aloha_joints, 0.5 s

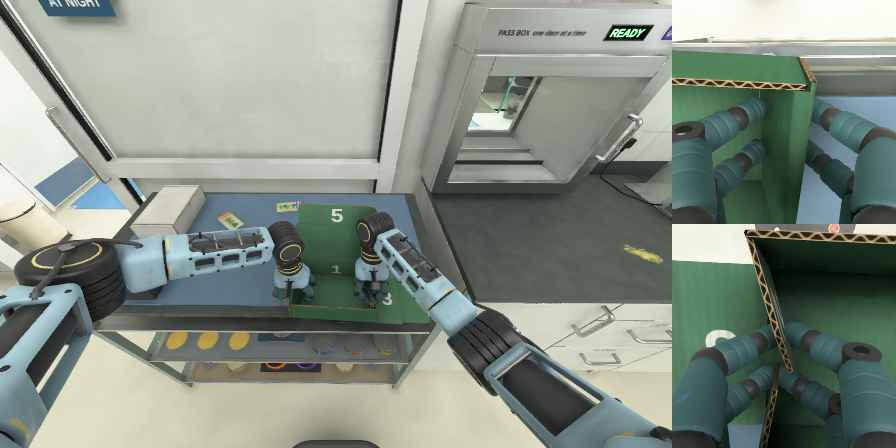R joints 40 4 -38 63 34 -107 -57, 473 -91 904, -25 -1 -97, 1 100 -1, 0, tips 18 -6 129, 19 7 130, -19 -1 126, -19 -13 126. L joints 74 29 -100 88 76 -72 -29, 469 108 918, 1 0 -100, 2 100 0, 24, tips 19 20 130, 19 -20 129, -19 -21 130, -19 18 129. Torso joints 825. Base. Head 0 45. Camera 128 1 1528, 71 0 -70, 0 -100 0
[1.294, 0.513, -1.752, 1.531, 1.328, -1.249, -0.513, 0.21, 0.019, 0.020, 0.130, 0.019, -0.020, 0.129, -0.019, -0.021, 0.130, -0.019, 0.018, 0.129, 0.698, 0.071, -0.663, 1.106, 0.589, -1.870, -0.991, 0.00, 0.018, -0.006, 0.129, 0.019, 0.007, 0.130, -0.019, -0.001, 0.126, -0.019, -0.013, 0.126, 0.825, 0.000, 0.000, 0.000, 0.000, 0.784]

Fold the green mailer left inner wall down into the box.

[1.300, 0.521, -1.744, 1.530, 1.341, -1.262, -0.528, 0.04, 0.019, 0.011, 0.127, 0.019, -0.005, 0.125, -0.019, -0.006, 0.125, -0.019, 0.004, 0.125, 0.703, 0.062, -0.663, 1.044, 0.597, -1.842, -1.020, 0.00, 0.019, 0.015, 0.117, 0.019, -0.025, 0.108, -0.019, -0.024, 0.108, -0.019, 0.014, 0.112, 0.824, 0.000, 0.000, 0.000, 0.000, 0.783]
